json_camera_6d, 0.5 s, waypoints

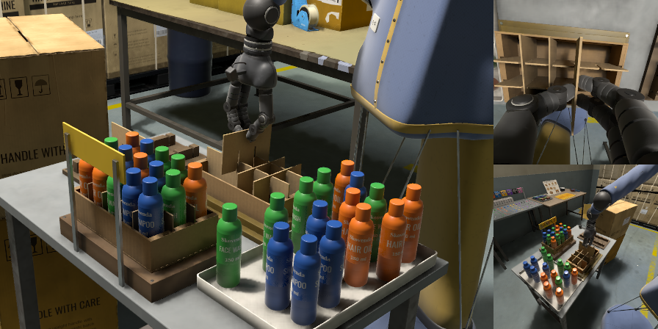R 4 -74 1486, -10 91 40, -70 -35 63, 0, tips 0 -11 176, 15 10 178, -15 9 178. Base. Camera 706, 3 -91 -40
{"arm": {"position": [0.004, -0.074, 1.486], "rotation": [-0.712, 0.213, -0.669, -0.695, -0.351, 0.627], "gripper": 0.000, "thumb": [0.000, -0.011, 0.176], "index": [0.015, 0.010, 0.178], "middle": [-0.015, 0.009, 0.178]}, "base": [0.000, 0.000, 0.000]}

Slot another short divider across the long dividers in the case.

{"arm": {"position": [0.005, -0.066, 1.490], "rotation": [-0.713, 0.232, -0.662, -0.696, -0.346, 0.629], "gripper": 0.000, "thumb": [0.000, 0.001, 0.170], "index": [0.015, 0.000, 0.174], "middle": [-0.015, -0.001, 0.174]}, "base": [0.000, 0.000, 0.000]}
